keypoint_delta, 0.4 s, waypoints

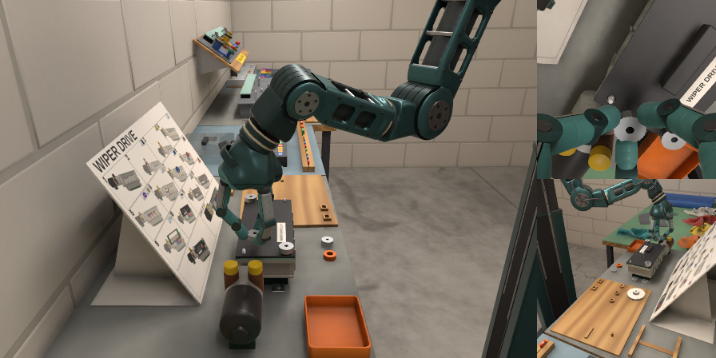R -32 351 600, 0 100 0, 100 0 1, 18, tips 0 -14 152, 16 9 152, -17 10 153. Base. Camera 1329, -1 39 92, 100 2 0

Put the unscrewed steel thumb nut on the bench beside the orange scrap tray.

R628513508515500494485500503t500515492i478490487m524487485 B500500500
